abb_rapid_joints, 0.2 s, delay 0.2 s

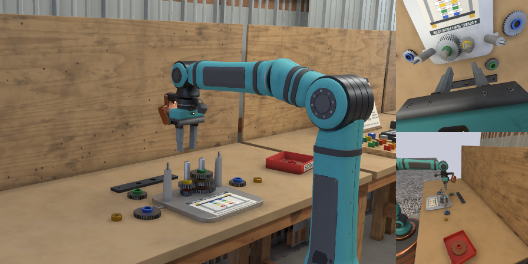R joints 9 -4 97 0 86 -7, 613 -84 163, 0 0 -100, 3 100 0, 44. Camera -459 1051 525, 66 -73 -20, -74 -67 3
MoveAbsJ [8.5,-3.5,97.1,-0.2,86.4,-6.7], vmax, fine, tool0;
g_MoveTo 43.6;

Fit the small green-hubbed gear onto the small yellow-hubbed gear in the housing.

MoveAbsJ [0.3,2.0,91.7,0.0,86.4,1.5], vmax, fine, tool0;
